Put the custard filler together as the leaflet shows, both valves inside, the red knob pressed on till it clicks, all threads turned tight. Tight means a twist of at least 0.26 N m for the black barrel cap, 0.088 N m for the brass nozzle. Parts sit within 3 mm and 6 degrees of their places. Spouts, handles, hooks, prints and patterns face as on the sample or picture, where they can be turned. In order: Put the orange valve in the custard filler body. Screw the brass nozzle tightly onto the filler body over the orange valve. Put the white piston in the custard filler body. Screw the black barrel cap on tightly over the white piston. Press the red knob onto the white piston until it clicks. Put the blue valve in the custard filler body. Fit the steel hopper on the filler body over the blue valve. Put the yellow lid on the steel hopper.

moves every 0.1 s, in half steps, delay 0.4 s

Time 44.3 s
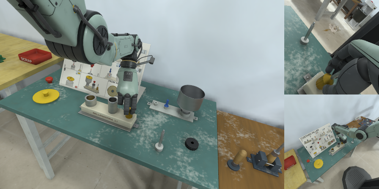C535 R502609380499600500511500401026t518531648i531577650m507576649r486551567e470528330

R502502500502410500500r500499506
R502502500502410498500r500499505
R500500500504412497500
R500500500504414499500
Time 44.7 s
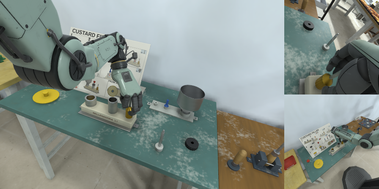C535 R501609380499600499562500422037t519527648i531583649m507583649r486550573e463536319

R500500502502420500500
R500500502502428500500
R500500502502432500500
R500500500504438499500
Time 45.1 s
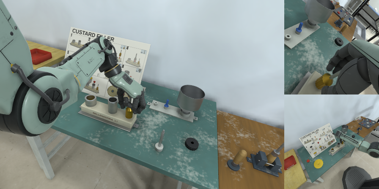C535 R501609380499600499599501488037t519527649i531584650m508584649r486549580e458544293

R500500500504444499500
R500502500502448500500
R502502502502450502500
R502500502502452502500
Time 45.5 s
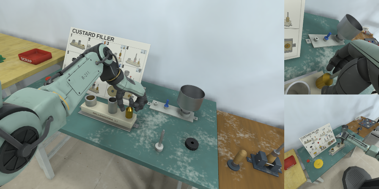C535 R502609380499600499591501542037t519527649i531584650m508584649r486549580e456546279

R500498500502452500500
R500500500502452500500
R500500500500454500500
R500500500500454500500
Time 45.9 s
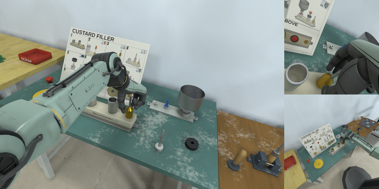C535 R501609380499600499570501571037t519527649i531584650m508584649r486549580e455546275

R500502500500452500500
R502500500500452500500
R502500500500450502500
R500500500500446502500
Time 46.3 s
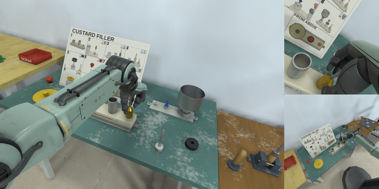C535 R501609380500600500536500593037t519527649i531584650m508584649r486549580e455546275

R500500502500442500500
R500500500500438500500
R500500500500432500500
R500500500500426500500
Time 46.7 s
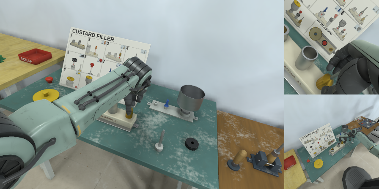C535 R501609380499600500498500600037t519527649i531584650m508584649r486549580e459546281

R500500500498420500500
R500500500498416500500
R500500500498412500500
R500500500498408500500
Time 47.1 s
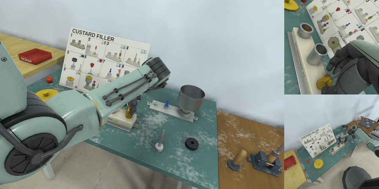C535 R501609380500600501450499587037t519527649i531584650m508584649r486549580e468544291

R500500500498406500500
R500500498498406500500
R500500498498408498500
R500498500498410498500
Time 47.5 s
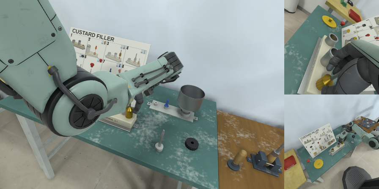C535 R501609380500600501411499546037t519527649i531584650m508584649r486549580e478539304

R498498500498410498500
R500502498498420498500t500504500i500498501m500497501
R500510498498442498500t500506500i500497501m500496501
R500512500500462498500i500495500m500495500
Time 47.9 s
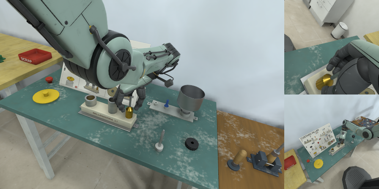C535 R501609380499600501405499468037t519527649i531584650m508584649r486549580e486526327

R500510500500478498500t501500500i500493500m500494500
R500506498500488498500t500499500i500494500m500494500
R500502498i500494500m500495500
Ri500498500m500494500
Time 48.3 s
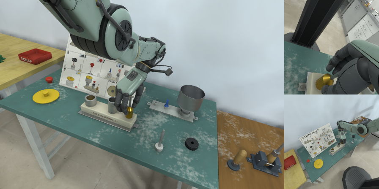C535 R501611380498600500434499425032t519531649i531582650m508581650r486549580e484520336

Rt501507499i499496499m500497499
Rt502520495i499491497m499493496r500500497
R502500502498504500500t503530491i498486495m499488494
R500500500498508500500t502523493i498488496m499490495r500500496
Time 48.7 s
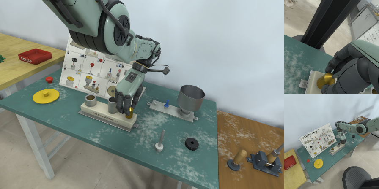C535 R501612380499600500441500420026t519530649i531575651m508575650r486549580e483520336

R500500500500522500500r500500497
R500500500500540500500r500500497
R500500500500560500500r500500497
R500500500500580500500t502523493i498488496m500490496r500501497
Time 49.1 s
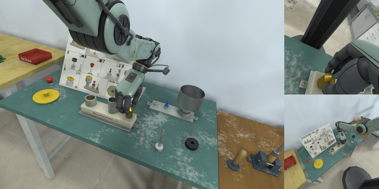C535 R501612380499600500439499421022t519533649i531574650m508573650r486549577e484519337

R500500500500590500500t503528491i498485495m500488495r500501497
R500500500500594500500t503531490i498484494m500486494r500501497
R500500498502596500500r500501497
R500500498502596500500r500501497
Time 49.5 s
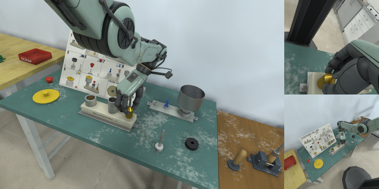C535 R501612380499600500419499442022t519533648i531574650m507573649r486549573e486521333

R500500498500594500500r500501498
R500500498500592500500
R500500498502588500500
R500500498502582500500
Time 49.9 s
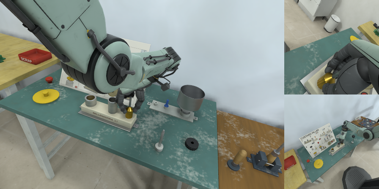C535 R501612380500600500402500519021t519533649i532574650m508574650r486550569e482535311

R500500498500578498500
R500500498500574498500
R499500496502566498500
R497500496502558498500
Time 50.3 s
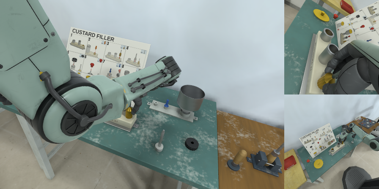C535 R501612381499600499430500572021t519533649i532573650m508574650r486551567e473542297

R498500498500554500500
R498500498500552500500
R498500498500550498500
R498500498500548498500
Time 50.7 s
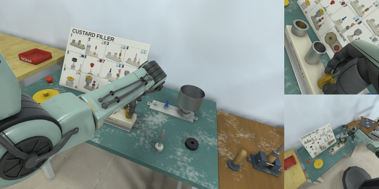C535 R502612381499600500485500599021t519533649i532574650m508574650r486551567e460546282

R497500496500546498500
R497500496498546498500t505530489
R498500498498546498500
R498500498500546500500
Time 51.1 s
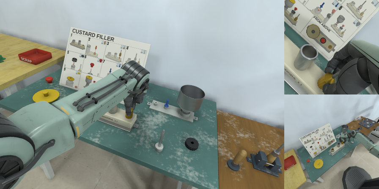C535 R502612381499600500525500597021t519533649i532574650m508574650r486551567e455546276

R498500498500546500500
R498500498498548498500
R498498498498548498500
R498498500498552498500
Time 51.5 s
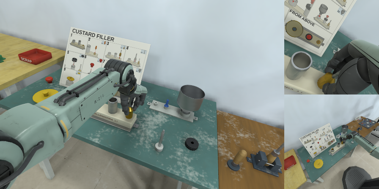C535 R502612380499600500557501582021t519533648i532574650m508574650r486551567e454546274

R498500500498556500500
R498498500498560500500
R498498500498564500500
R498500500498572500500
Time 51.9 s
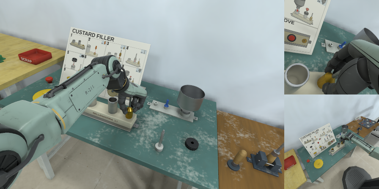C535 R502612380499600500583500555021t520534648i532574650m508574650r486551567e456546278

R498500500498578500500
R498498500496576501500
R498498500496572501500
R498500500498572500500i496483494
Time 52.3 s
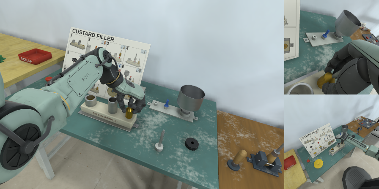C535 R502612380499600501599501510021t520534648i532574650m508574650r486551567e457545290

R498498500498572500500
R498498500496570501500
R498500500498570502500
R500498500498570502500
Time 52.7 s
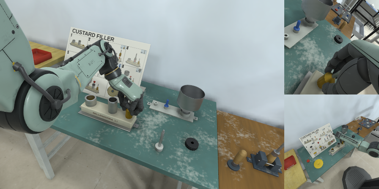C535 R502612380500600501589501454021t520534648i532574650m508574650r486551567e460540308

R500498500498570502500
R500500500498570500500
R500498500500570500500t501525492i497485495m500489495r500501500
R500498500500556502500t501521494i498488496m500491496
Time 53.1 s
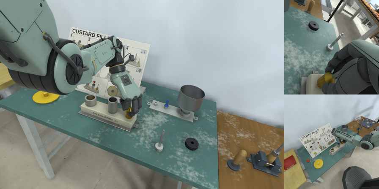C535 R501612380500600501557500418021t521534648i531575650m508573650r486551567e464535320

R500498500500536502500t502521494
R498498500500520502500t504523493i497487495m499489495
Rt506526492i497487495m499487494
Rt508529491i497485495m499485494
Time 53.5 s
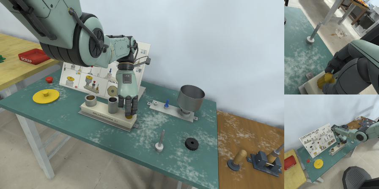C535 R501612380500600500506500400022t520533648i531574650m508574650r486551567e472526333

Rt508531490m499484493
R500500500500500500500
Rt509530490i496484494
hold
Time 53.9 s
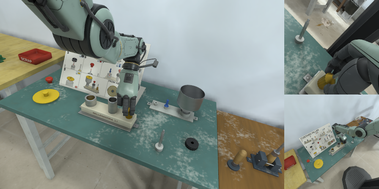C535 R502612380499600500488500401022t516533648i531573650m508575650r486552567e475523336

hold
R500500500500500500500
hold
Rt510531489
hold
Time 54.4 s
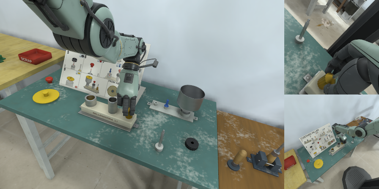C535 R502612380499600500489500401022t516533648i531573650m508575650r486552567e475522336

hold
R498500500t506517495i498491497m500491496
R496498501502500500500t501502500i500499500m500499500
R496498501502496500500t500499500i500501500m500501500
R496496501500492500500
R498488500500482500500t500500499i499500500m500501500
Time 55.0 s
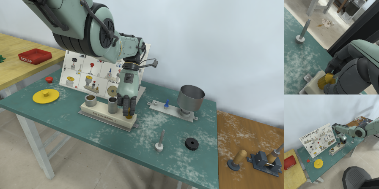C535 R502612380499600499489499401022t516533648i531573650m508575650r486552567e475522336

R500484500500466500500i499500500m500501500
R500490500500444500500t500496500i500503499m500504500
R500496500500424500500t501494501i500509499m500508500r500498505
R500500500502414498500t502496501r500497508
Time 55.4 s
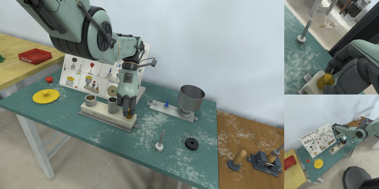C535 R501611380499600500495500400026t516531648i531576650m508576650r486552567e474524335

R500500500502414498500t503500500i500505500r500497508
R500500498502414500500r500499506
R502502498502412500500i500499500r500499504
R502502500502410498500r500500503
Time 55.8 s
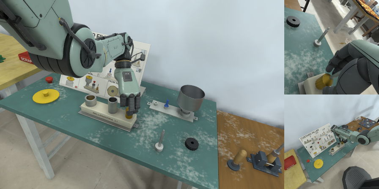C535 R501609380499600500549501413038t517526649i531584650m508583650r486550572e465533323

R500500500502412498500
R500500500502416498500
R500502500502420500500t500500501
R500502500502426500500
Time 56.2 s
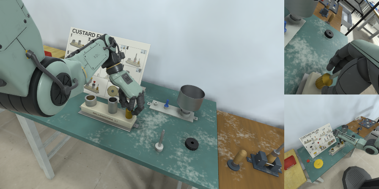C535 R502610380499600500593501463038t519528648i531584650m508585650r487548579e459542303

R500500500504432499500
R500500500504436499500
R502502500502442500500
R502502502502448500500
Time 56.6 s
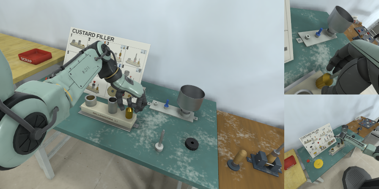C535 R501609380499600499597501523038t519527649i531584650m508585650r486549580e457545285

R500500502502452502500
R500500500500452502500
R500500500500452500500
R500502500502454500500
